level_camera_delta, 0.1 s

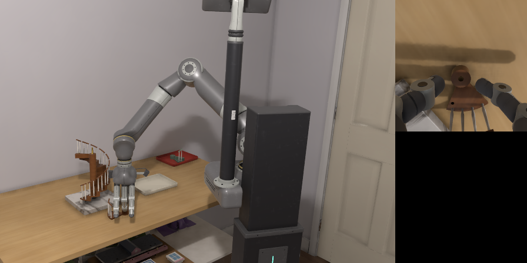R -277 825 1650, 1 100 -1, 12 -1 -99, 40, tips 0 -34 176, 30 124 157, 0 29 178, -30 124 157. Base. Camera 873, 1 29 96, 100 -4 0

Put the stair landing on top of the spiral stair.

R500520501500500501492t500504500i500500500m500495500r500499500 B500500500
